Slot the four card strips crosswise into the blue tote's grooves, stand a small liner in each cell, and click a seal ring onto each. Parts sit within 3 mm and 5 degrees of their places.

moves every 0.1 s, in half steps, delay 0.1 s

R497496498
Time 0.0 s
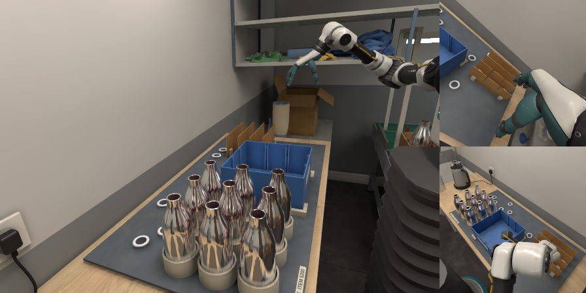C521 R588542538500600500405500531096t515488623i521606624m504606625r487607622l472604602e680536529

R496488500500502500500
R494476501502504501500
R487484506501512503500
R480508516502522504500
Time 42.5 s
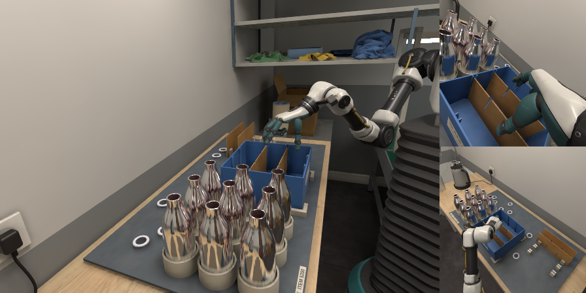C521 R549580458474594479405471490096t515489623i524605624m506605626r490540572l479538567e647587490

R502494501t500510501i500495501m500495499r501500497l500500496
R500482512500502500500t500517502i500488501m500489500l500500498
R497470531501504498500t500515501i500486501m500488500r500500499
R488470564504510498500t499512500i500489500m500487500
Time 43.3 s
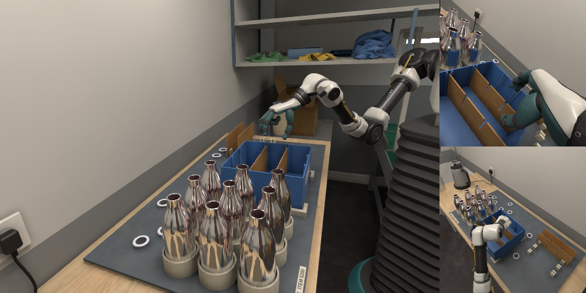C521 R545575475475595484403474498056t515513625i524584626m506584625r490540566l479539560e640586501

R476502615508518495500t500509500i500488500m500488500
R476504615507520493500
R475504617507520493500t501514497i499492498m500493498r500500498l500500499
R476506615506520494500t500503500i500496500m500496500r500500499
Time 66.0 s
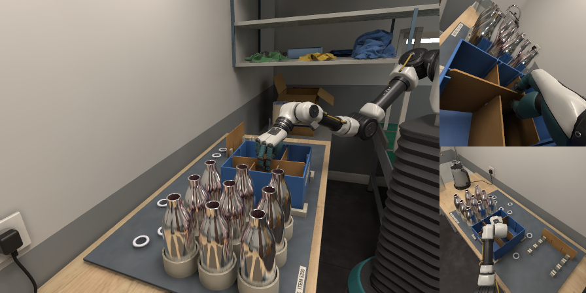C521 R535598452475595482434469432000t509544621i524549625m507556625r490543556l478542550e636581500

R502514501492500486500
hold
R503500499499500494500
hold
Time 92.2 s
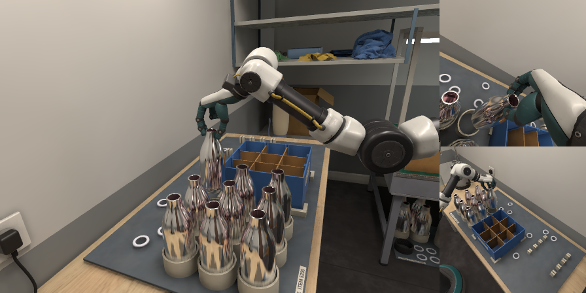C521 R492553423484598510417481553027t515524624i524565625m506566625r490541557l478541552e583552380

R557440593
R559452597498502499500i499491498r499501499
R560464600
R559472601
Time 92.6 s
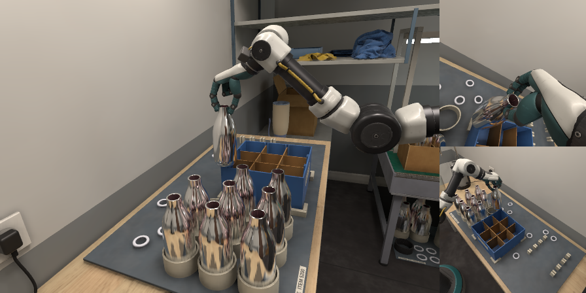C521 R503541441485598510417482553027t515524624i524565625m506567625r490542556l478542551e586546393

R560480602
R560484602
R560488602
R559494601
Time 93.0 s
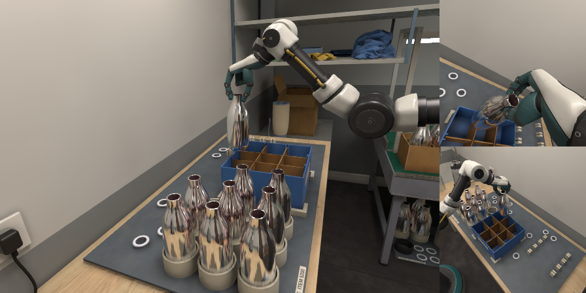C521 R514538462485598509418482554027t514524624i525565625m506567625r490542556l478542551e592542406

R556500595
R550508582
R539512562
R528514542
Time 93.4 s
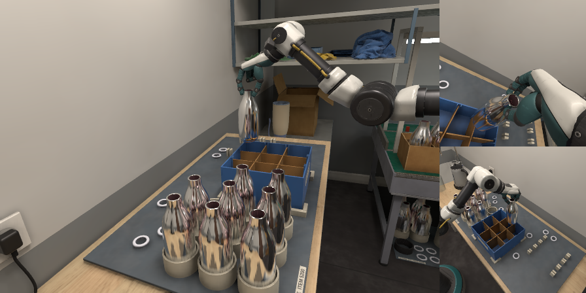C521 R524539481485598509418483554027t514524624i525565625m506567625r490542556l478542551e599538416

R518514523
R511510512
hold
hold
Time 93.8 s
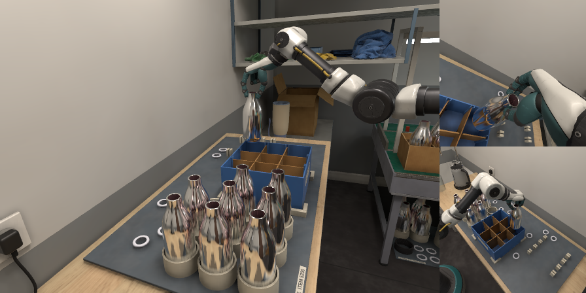C521 R528542488485598509418482554027t514524624i525565625m506567625r490542556l478542551e602538420

R503496495
hold
hold
hold
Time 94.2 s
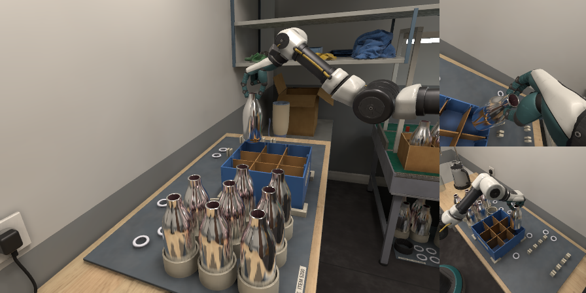C521 R528542488485598510418482554027t514524624i525565625m506567625r490542556l478542551e602538420

hold
hold
hold
R507510493
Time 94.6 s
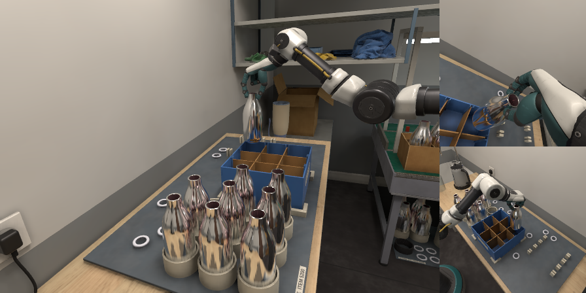C521 R528542488485598510418482554027t514524624i525565625m506567625r490542556l478542551e602538420

R508528491
R509546494
R506556494498500499500
R505566496
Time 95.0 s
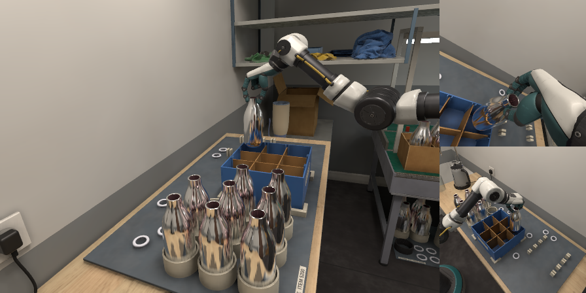C521 R528548487485598510418482554027t514524624i525565625m506567625r490542556l478542551e604544421

R503570495
R502574497
R502572497
R504568498
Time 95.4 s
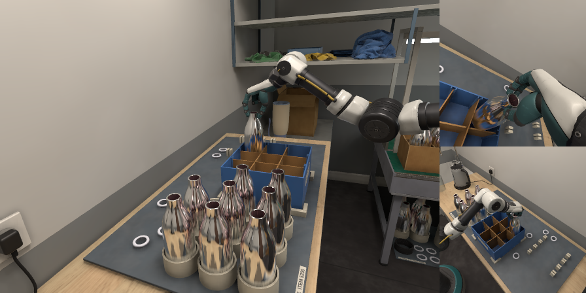C521 R528562487486599509417483554027t514524624i525565625m506567625r490542556l478542551e609553422

R505556496
R505540496t503518495i498491497r500501500
R502524497
R502508497
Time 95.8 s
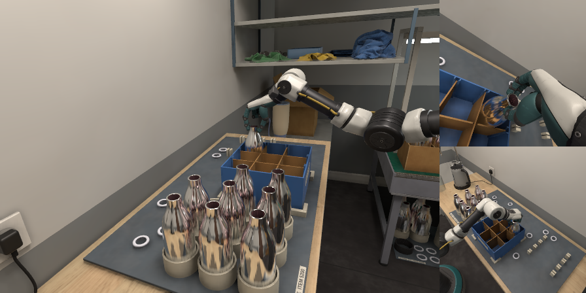C521 R529574487486599509417483554027t514524624i524565625m506567625r490543556l478542551e613560422

hold
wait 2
Rt501514497i499493498m500493498
Rt500505499i500498499m500498499
Rt500499500i500501500m500501500
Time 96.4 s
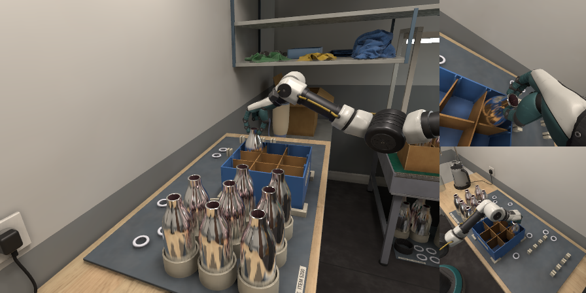C521 R529576487486599509417483554027t515524624i524565625m506566625r490543556l478542551e614560422

Rt500497500i500503500m500503500
Rt500495500i500505500m500505500
Rt500493500i499510500m500509500r500498503l501498502
R502496497t500497500i499508500m500506500r500499503l500499503
Ri500504500r500498507l501498506
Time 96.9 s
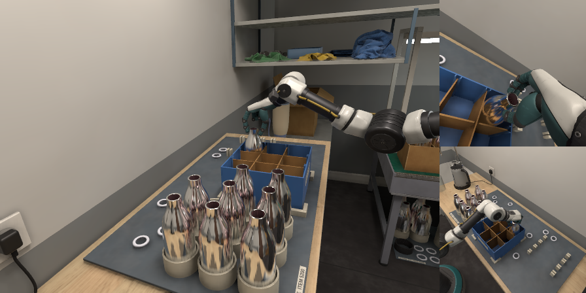C521 R529576487486599509417483554039t515518624i524571625m506573625r490542557l478541551e614560422

Rt500501500r500499505l500499504
Rr500500504
Rr500500502l500500502
Rr500500502
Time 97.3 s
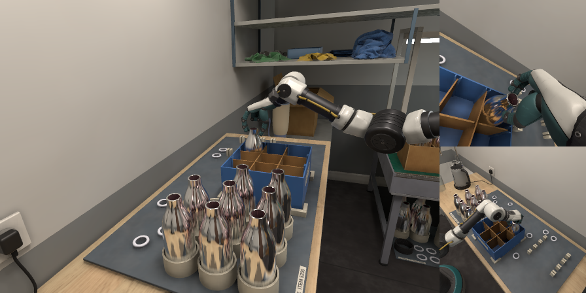C521 R529576487486599509417483554043t515517624i524576625m506576625r490541564l478539557e614560422

hold
Rr500500502l501500501
Rl501500501
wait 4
R502494497t500504500i499498500m500498500
R500494496t501514498i499493499m500493498r500500498l500500499
Rt501507499i499497500m500496499r500500499l500499500
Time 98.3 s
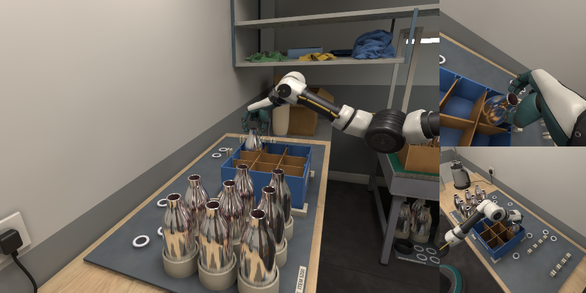C521 R529576487486599509417483554040t515520624i524574625m506574625r490541566l479539559e614560422

Rt500497500i500501500m500501500r500499500l500500501
Rm500503501
hold
hold
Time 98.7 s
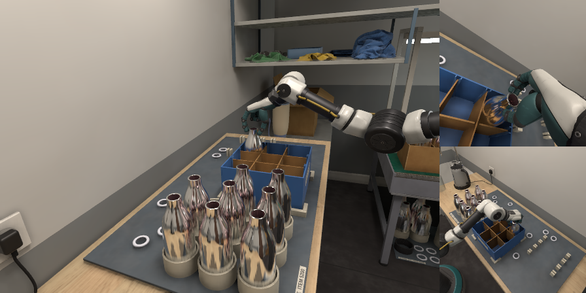C521 R528576487486599509417483554038t515520624i523574625m507574625r490540566l479539560e613560422

Rt500504500i500496500m500495500
hold
Rt500504500i500496500m500495500
Rt500504500i500496500m500495500
Rt500499500i500496500m500499500
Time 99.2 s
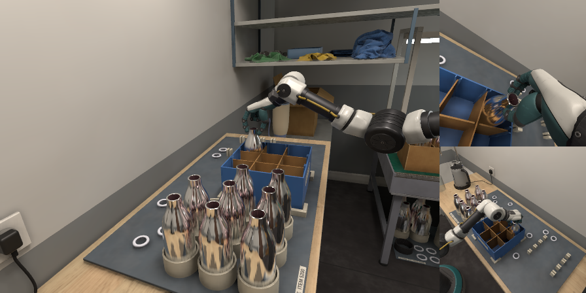C521 R528576487486599509417483554032t515523624i523570625m506569625r490540566l479539560e613560422

Ri500496500
Rt500503500i501500500m500498499
Rt501511498i500498499m500494498r500501498l500500498
Rt501512498r500500497l501500497
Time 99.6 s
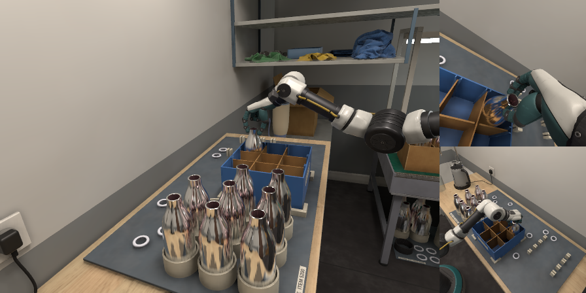C521 R528576487486599509417483554031t515522624i524567625m507568625r490540566l479539560e613560422

Rt501512497i499495499m499493498r500500497
R502486497t501512498r500500497l501501497
R502470497i499494499m500492498r500500497
R502452497i499495499r500500497l500500498
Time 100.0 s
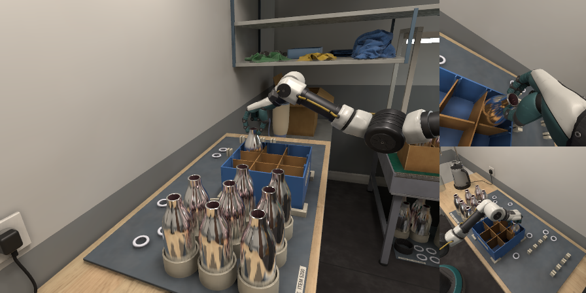C521 R528575487486599509417483554028t515525624i524567625m506567625r490540563l479540557e613560422

R503438495t501513497m500493498r500500497l500500498
R505430496t501514497l500500498
R504428498t501516496i499494498m499492497r500501497l500501498
R502430497t501518495i499493498m500491497l500501498
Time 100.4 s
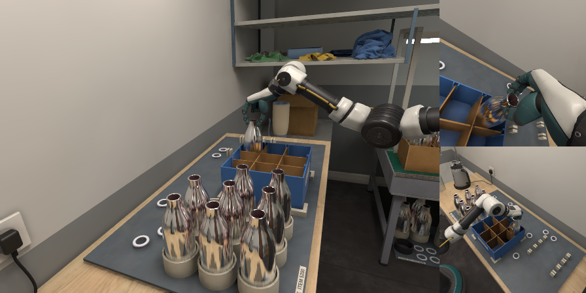C521 R528566487486599509417483554027t515524624i523567625m506567625r490540559l479540554e610555422

R502430497l500501498
R502430497t501518495r500501499
R502430497
R503434495
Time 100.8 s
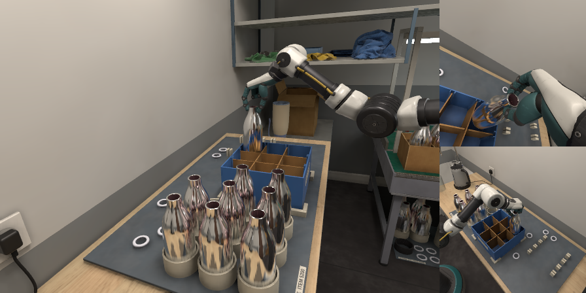C521 R528553487486599509417483554027t515525624i523566625m507567626r490541557l478541551e606547421

R503444495502500501500m499490496r499501499
R505460496
R502478497
hold
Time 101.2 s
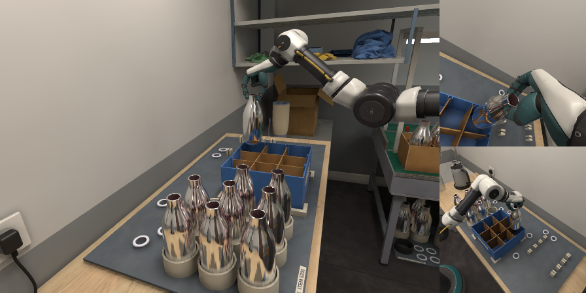C521 R528543487485599509417483554027t515525624i523566625m506567625r490542556l478541551e603540420

hold
hold
R506510499498500499500
R507528500
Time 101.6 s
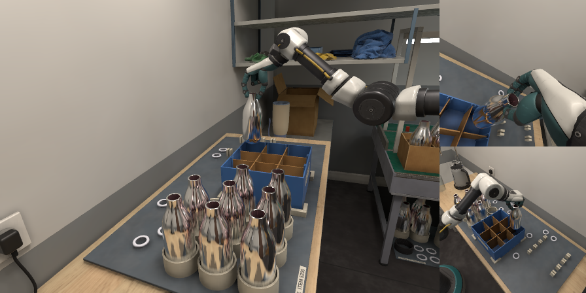C521 R528542487485598509417483554027t515525624i523566625m506567625r490542556l478541551e602539420

R509546501499500497500
R507556500499500497500
R506564499
R504572498
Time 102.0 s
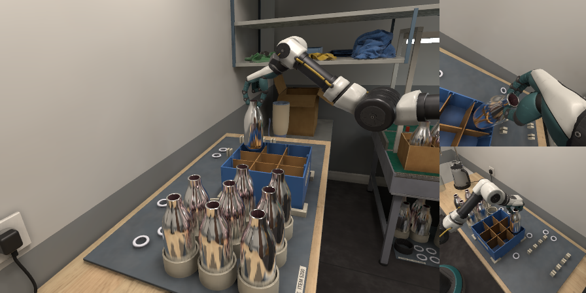C521 R529551487487599508417485554027t515525624i523566625m506567625r490542556l478541551e605545421

R502574497
R502574497
R503566495
R503556495
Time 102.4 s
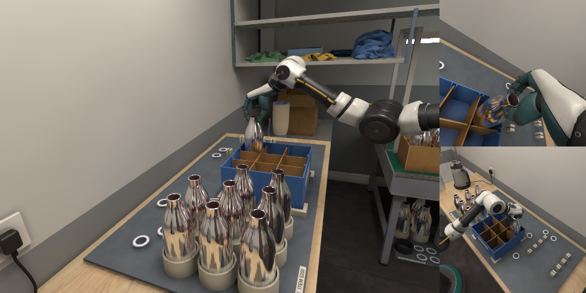C521 R529566488488599508417485554027t515525624i523566625m506567625r490542556l478541551e610554422

R504538498
R504522498
R504508498
R502500497t500518495r500501500
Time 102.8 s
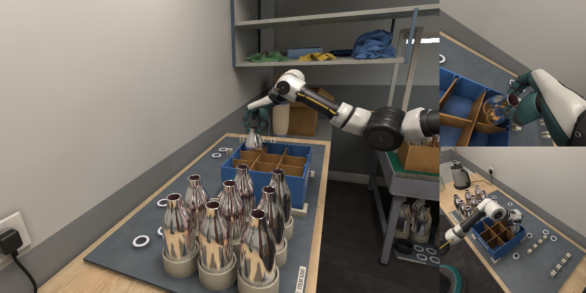C521 R529575488487599508417485554027t515525624i523566625m506567625r490542556l478541551e612559422

hold
hold
hold
Rt500513497i500495499m500493498
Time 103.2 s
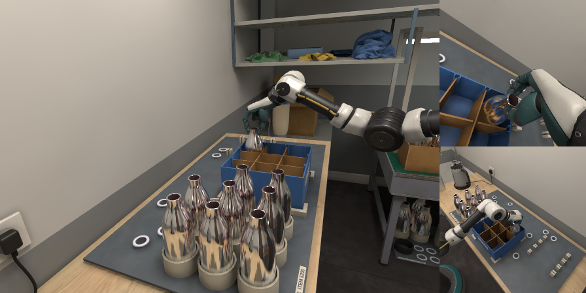C521 R529576488487599508417485554027t515525624i523566625m506567625r490543556l478541551e613559422

Rt500505499i500498499m500497499
Rt500499500i500501500m500501500
Rt500497500i500503500m500503500
Rt500495500i500505500m500505500
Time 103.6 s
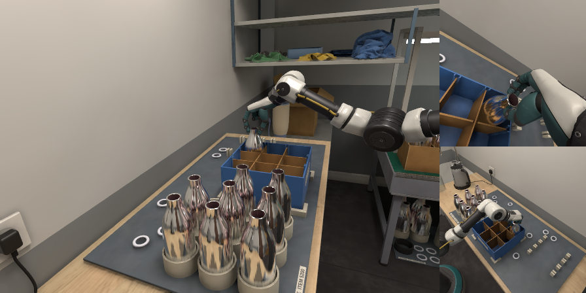C521 R529576488487599508417485554030t515523624i524568625m506568626r490543556l478541551e612559422

Rt500493500i500508500m500508500r500498503l500499501
Rt500496500i500506500m500506500r500497504l501498505
Rm500503500r500498506l500499504
Rl500499503
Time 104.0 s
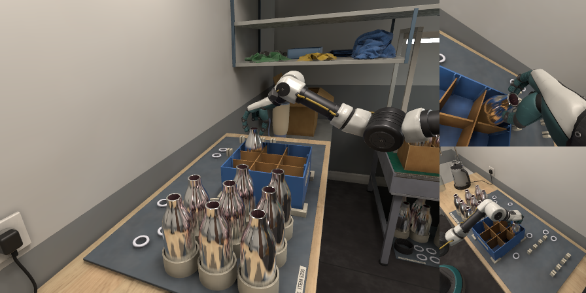C521 R529576488487599508417485554043t514517624i524575625m506576626r490540560l478540554e612559422

Rl500500502
Rr500500502
Rr500500502l501500502
Rr500500502
Rr500500502l500500502
Rl500500502
Rr500500501
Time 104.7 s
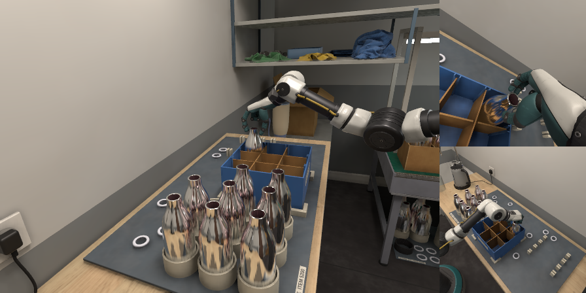C521 R529576488487599508417485554043t514517624i524576625m506576626r490540565l478539559e612559422

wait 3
Rt501504499i500499500m500498499
R501496498t501516497i499493499m500492498r500500498l501500498
Rt501508499i500497500m500496499r500500499l501500500
Rt501517497i499491499m500491498r500500498l500500498
Rt500492502i501503501m500503501r500500501l500500501
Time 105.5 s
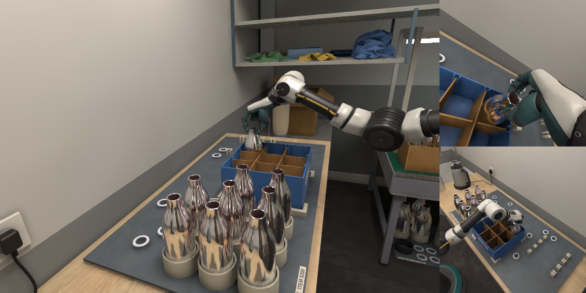C521 R529576488487599508417485554030t515527623i523571624m506572624r490540565l479539559e612559422

Rt499490502m500504501
Rt499489501i501504500
Rt500496500r500500501
Rt500506500i500496500m500497500
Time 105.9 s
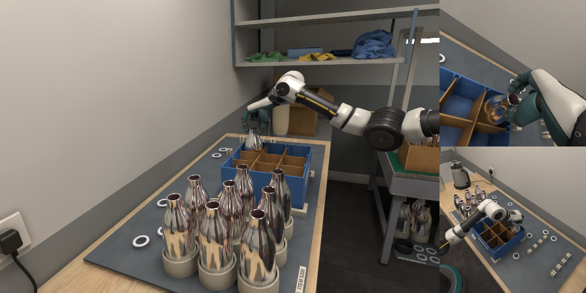C521 R529576488487599508417485554041t515519625i524574625m506575625r490540566l479539559e612559422

Rm500495500
Rt500506500i499496500m500495500
Rt500505500i500495500m500495500
Rt500505500i500495500m500495500
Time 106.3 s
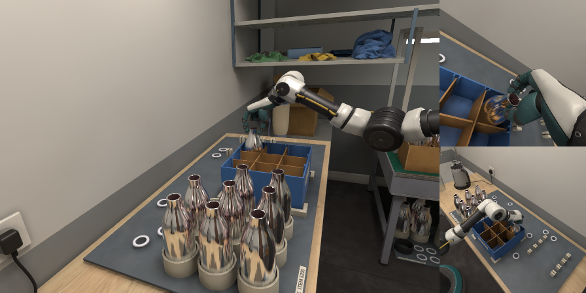C521 R529576488487599508417485554032t515524625i524570625m506571625r490540566l479539560e612559422

Rt500500499m500500499
Rt500505499i499499500m500498499
Rt501513497i499497499m500495498r500500498l500500498
Rt502519495i499494498m500492498r500500497
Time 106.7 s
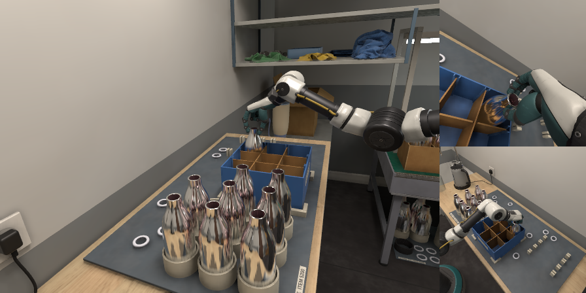C521 R529576488487599508417485554029t515524625i524567626m506569625r490540566l479539560e612559422

Rt502520494i499491497m500490497r500500497l501500497
R502492497r500500497
R502480497r500500497l501501498
R502464497r500500497l501500498
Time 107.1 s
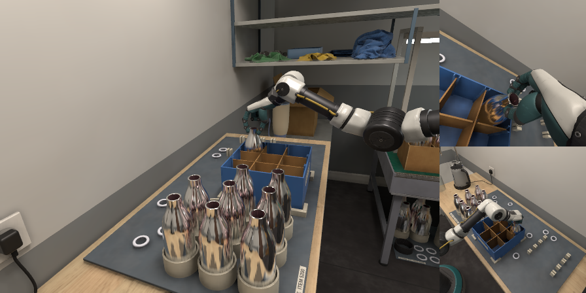C521 R529576488488599508417485554026t515527624i524567625m507569625r490540563l479539557e612559422

R503446495r500500497l500500498
R505436496
R502428497r500501497l500500498
R502430497
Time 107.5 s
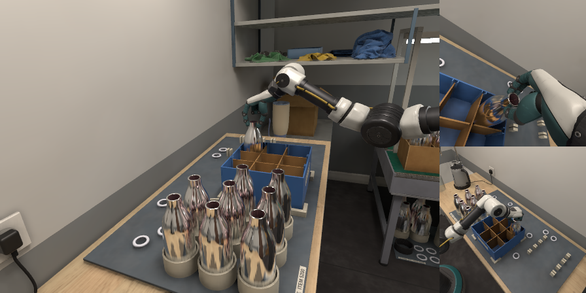C521 R529568488487599508417485554026t515527624i524567625m507569625r490540559l479540554e610555422

R503430495
R505432496r500501499l500501499
R502430497
R502430497
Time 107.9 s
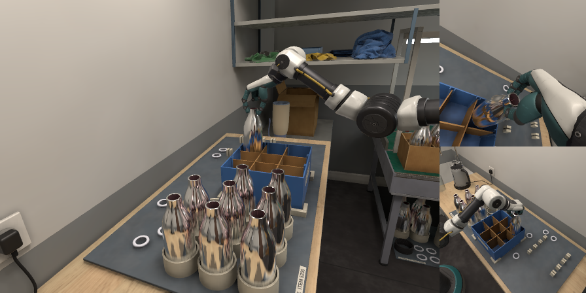C521 R529555488487599508417485554026t515527624i524567625m507569625r490541557l479540552e606547421

R503438495r499501499l500501499
R505448496
R503466495
R502482497
